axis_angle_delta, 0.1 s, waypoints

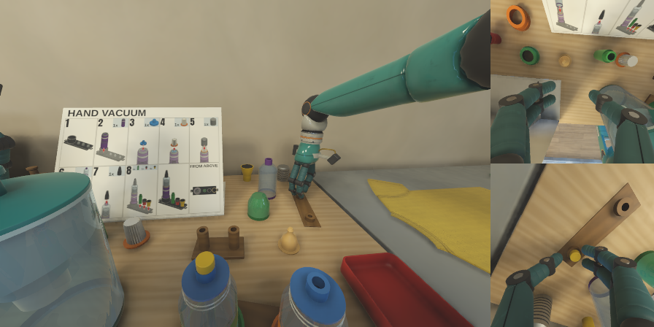R 624 -223 808, -5 6 -100, -62 78 8, 28, tips 0 -23 146, 12 22 147, -12 22 147. L 450 361 965, 0 1 -100, 1 -100 -1, 50, tips 0 34 145, 12 -33 147, -12 -33 147. Base. Head -5 21. Camera 200 -9 1062, 93 -9 -35, -10 -100 0

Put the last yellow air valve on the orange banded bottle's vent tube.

right position: 0.0 0.1 0.1; rotation: -0.59 -0.79 -0.17 0.1; gripper: 2.8; thumb: 0.0 0.0 0.0; index: 0.0 0.1 0.0; middle: 0.0 0.1 0.0
left position: 0.0 0.1 0.0; rotation: 0.03 0.04 -1.00 0.5; gripper: 4.9; thumb: 0.0 0.0 0.0; index: 0.0 0.0 0.0; middle: 0.0 0.0 0.0
base: 0.0 -0.1 0.0
head: 0.5 -0.1
